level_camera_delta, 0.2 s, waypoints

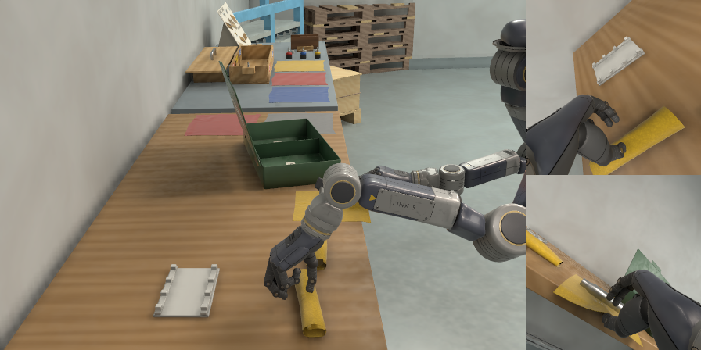R 240 682 1460, -76 64 6, -64 -77 5, 20, tips 15 29 124, 24 65 125, 6 62 125, -10 40 66, -21 39 60. L 40 652 994, 14 99 0, 99 -14 2, 36, tips 15 -21 124, 24 -72 126, 6 -72 125, -10 -40 66, -22 -39 60. Base. Camera 1542, -1 38 92, 100 4 0

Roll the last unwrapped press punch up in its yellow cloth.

R502501499500500500493t500504500i500496500m500495500l500500500 L500500500t500500500i500499500m500500500r500500500l500500500 B500500500
